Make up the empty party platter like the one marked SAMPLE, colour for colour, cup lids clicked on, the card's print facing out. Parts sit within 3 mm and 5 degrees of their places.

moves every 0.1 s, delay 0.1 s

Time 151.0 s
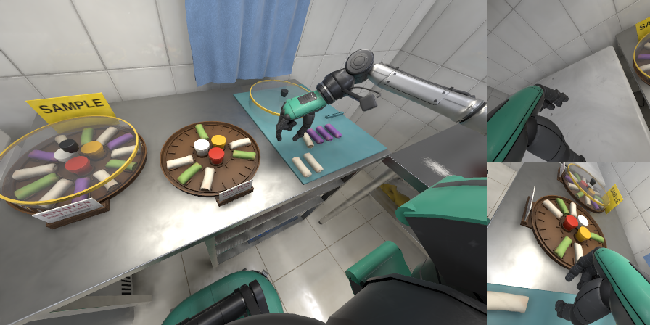C551 R545579343501600500400501492019t515523624i515571625m507543574r490540566l479539559e617530281 L366522230500600500571500429096t515512623i521394624m504394625r487393622l472396602e395532153 E474538

R547506527500496499500
R539505523
R529504517501498499500
R520503511
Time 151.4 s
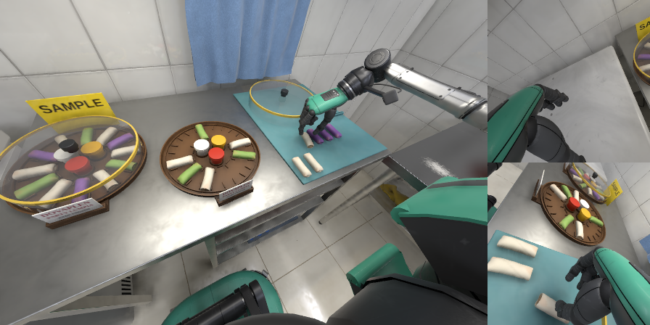C551 R564581354501600500401501488019t515523624i515571625m507543574r490540566l479539559e616530282 L366522230500600500571500429096t515512623i521394624m504394625r487393622l472396602e395532153 E474538

R510502506
hold
hold
hold
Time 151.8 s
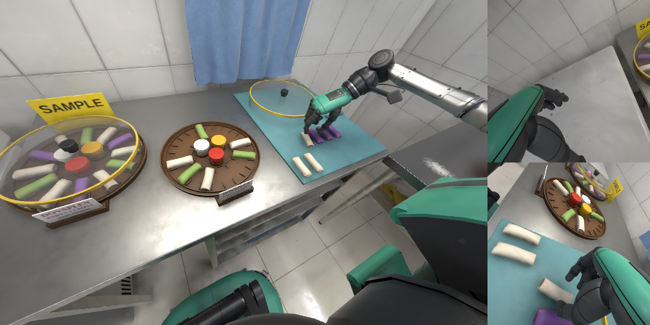C551 R568582356502600500401502487019t515523624i515571625m507543574r490540566l479539559e615531284 L366522230500600500571500429096t515512623i521394624m504394625r487393622l472396602e395532153 E474538

hold
R498505500500500501500
R497511500
R497515499
